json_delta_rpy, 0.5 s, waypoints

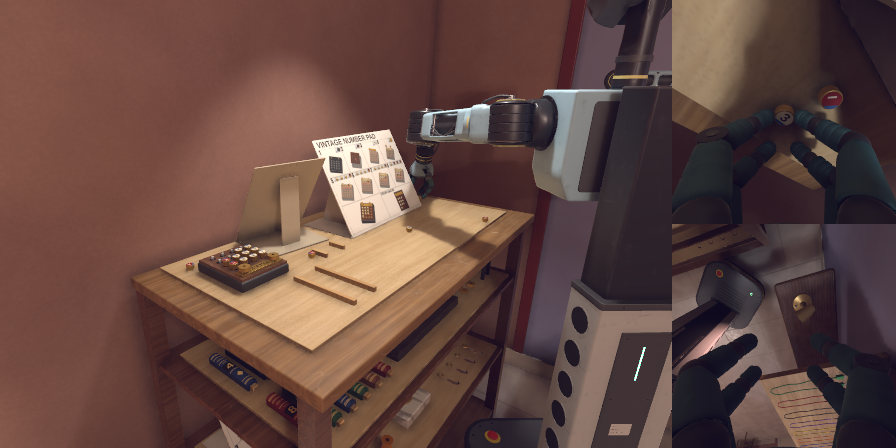R 387 -240 219, -12 -9 -99, 58 -81 0, 49, tips 19 -32 131, 19 32 131, -19 32 131, -19 -32 131. L 653 301 31, 25 3 -97, -9 100 0, 17, tips 18 17 131, 19 -17 131, -19 -16 131, -19 14 131. Base. Camera -834 632 418, 95 -1 -33, -1 -100 0

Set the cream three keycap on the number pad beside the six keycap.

{"right": {"position": {"x": 0.1, "y": -0.1, "z": -0.1}, "rotation": {"roll": 0.0, "pitch": -0.1, "yaw": 0.0}, "index": {"index_x": 0.0, "index_y": 0.1, "index_z": -0.1}, "middle": {"middle_x": 0.0, "middle_y": 0.1, "middle_z": -0.1}, "ring": {"ring_x": 0.0, "ring_y": -0.8, "ring_z": 0.0}}, "left": {"position": {"x": 0.0, "y": 0.0, "z": 0.1}, "grip": 0.17, "thumb": {"thumb_x": 0.0, "thumb_y": 0.7, "thumb_z": 0.1}, "index": {"index_x": 0.0, "index_y": -0.8, "index_z": 0.1}, "middle": {"middle_x": 0.0, "middle_y": 7.3, "middle_z": 0.0}, "ring": {"ring_x": 0.0, "ring_y": -9.1, "ring_z": 0.0}}}
